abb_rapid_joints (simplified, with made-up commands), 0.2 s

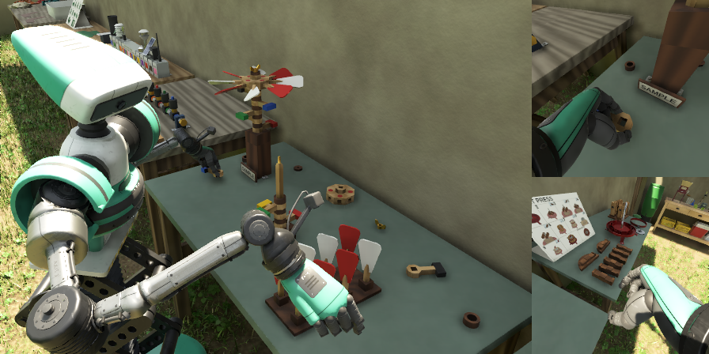R joints 68 68 -40 97 -128 80 -102, 608 -416 1044, 32 26 -91, 64 -77 0, 32, tips 15 14 124, 16 79 126, 6 43 74, -10 40 66, -21 39 60. L joints -33 14 56 124 28 -67 68, 241 591 789, 44 -12 -89, -1 -99 13, 20, tips 16 -21 124, 15 -68 125, 6 -44 65, -10 -41 58, -21 -40 53. Torso joints 221. Base. Camera 518 -984 1629, -5 88 -48, 100 4 -3
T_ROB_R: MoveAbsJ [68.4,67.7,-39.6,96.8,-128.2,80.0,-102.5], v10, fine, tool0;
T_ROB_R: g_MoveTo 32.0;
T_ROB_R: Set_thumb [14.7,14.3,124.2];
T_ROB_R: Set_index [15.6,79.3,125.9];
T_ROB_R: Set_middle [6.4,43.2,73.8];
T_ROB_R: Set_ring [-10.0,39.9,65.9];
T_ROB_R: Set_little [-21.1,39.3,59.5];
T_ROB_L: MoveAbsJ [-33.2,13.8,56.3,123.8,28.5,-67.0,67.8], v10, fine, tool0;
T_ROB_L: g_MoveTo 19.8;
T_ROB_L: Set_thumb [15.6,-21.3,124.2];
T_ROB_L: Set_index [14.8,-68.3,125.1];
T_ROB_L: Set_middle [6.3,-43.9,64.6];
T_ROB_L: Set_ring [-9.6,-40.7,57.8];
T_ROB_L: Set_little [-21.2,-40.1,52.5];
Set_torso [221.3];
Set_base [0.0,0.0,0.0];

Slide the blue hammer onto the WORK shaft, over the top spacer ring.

T_ROB_R: MoveAbsJ [68.5,67.6,-39.6,96.7,-128.3,80.0,-102.5], v10, fine, tool0;
T_ROB_R: g_MoveTo 32.2;
T_ROB_R: Set_thumb [14.5,14.3,124.2];
T_ROB_R: Set_index [15.6,79.9,125.9];
T_ROB_R: Set_middle [6.4,43.6,73.5];
T_ROB_R: Set_ring [-10.1,39.8,65.8];
T_ROB_R: Set_little [-20.7,39.4,59.6];
T_ROB_L: MoveAbsJ [-38.6,15.0,61.6,128.3,48.4,-74.5,59.3], v300, fine, tool0;
T_ROB_L: g_MoveTo 4.9;
T_ROB_L: Set_thumb [17.3,-43.1,118.5];
T_ROB_L: Set_index [18.1,-47.5,118.4];
T_ROB_L: Set_middle [6.2,-43.9,63.6];
T_ROB_L: Set_ring [-9.6,-41.5,56.3];
T_ROB_L: Set_little [-21.1,-40.5,51.2];
Set_base [0.0,-0.1,0.0];
